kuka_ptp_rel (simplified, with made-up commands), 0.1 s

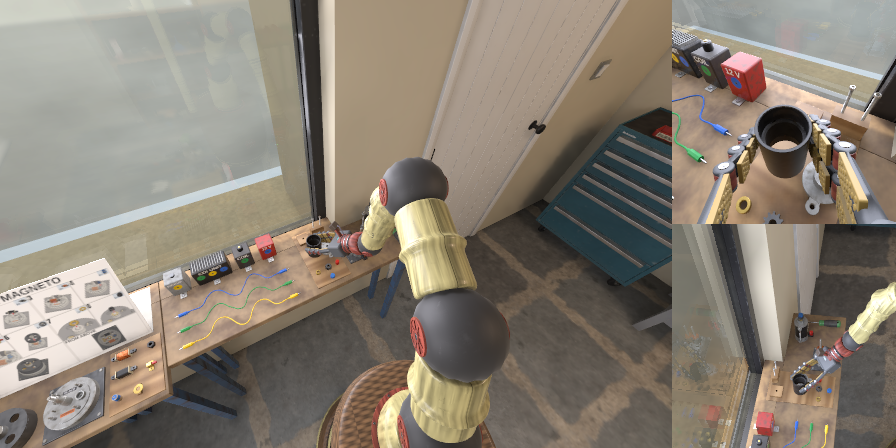R joints 7 24 43 94 114 45 20, 674 104 97, 57 58 -58, 72 -70 0, 57. Torso joints 281. Camera 58 173 948, 63 -16 -76, -24 -97 0

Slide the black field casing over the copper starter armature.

PTP_REL {A1 1.00, A2 -2.73, A3 -0.35, A4 2.08, A5 0.76, A6 -1.01, A7 1.21}
GRIP(48.3)
